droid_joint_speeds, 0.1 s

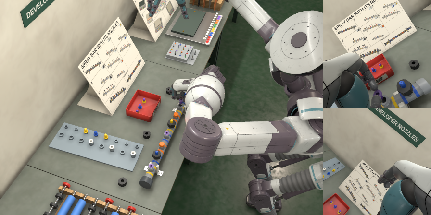R joints 147 47 -63 105 83 -107 54, 682 -195 501, 0 0 -100, 100 0 0, 119, tips 21 -14 152, 30 130 154, 6 130 155. L joints 145 27 -106 132 55 -76 98, 594 -78 113, 6 -2 -100, -97 25 -6, 5, tips 24 -40 133, 27 -74 136, 9 -56 79. Torso joints 269. Base. Camera 605 1161 1398, 4 -68 -73, -99 -10 4

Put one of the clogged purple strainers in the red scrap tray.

[0.00, 0.00, 0.00, 0.01, 0.00, 0.00, 0.00, 0.00, 0.000, 0.000, 0.000, 0.000, 0.000, 0.000, 0.000, 0.000, 0.000, 0.11, 0.03, 0.14, -0.03, 0.22, -0.02, -0.12, 1.00, 0.000, 0.000, 0.000, 0.000, 0.000, 0.000, 0.000, 0.000, 0.000, 0.000, 0.000, 0.000, 0.00]
